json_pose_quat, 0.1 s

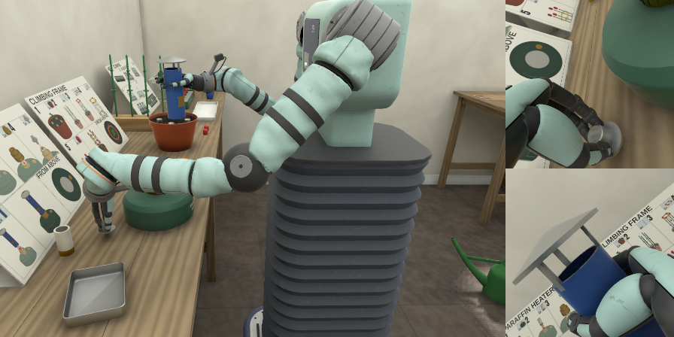R 451 -131 314, 49 87 -4, 87 -49 0, 21, tips 12 22 103, 17 65 107, 3 46 104. L 561 156 36, 0 1 -100, -58 81 0, 12, tips 12 -24 104, 18 -50 105, 3 -46 105. Base. Camera 246 894 495, -4 -92 -39, -100 3 2
{"right": {"position": [0.451, -0.131, 0.314], "rotation": [0.348, -0.624, -0.364, -0.597], "gripper": 0.021, "thumb": [0.012, 0.022, 0.103], "index": [0.017, 0.065, 0.107], "middle": [0.003, 0.046, 0.104]}, "left": {"position": [0.561, 0.156, 0.036], "rotation": [0.002, -0.307, 0.952, 0.002], "gripper": 0.012, "thumb": [0.012, -0.024, 0.104], "index": [0.018, -0.050, 0.105], "middle": [0.003, -0.046, 0.105]}, "base": [0.000, 0.000, 0.000]}

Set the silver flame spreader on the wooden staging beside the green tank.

{"right": {"rotation": [0.348, -0.624, -0.365, -0.597], "gripper": 0.006, "thumb": [0.012, 0.042, 0.097], "index": [0.017, 0.062, 0.107], "middle": [0.004, 0.030, 0.096]}, "left": {"gripper": 0.013, "thumb": [0.012, -0.023, 0.104], "index": [0.018, -0.051, 0.105], "middle": [0.003, -0.047, 0.105]}}
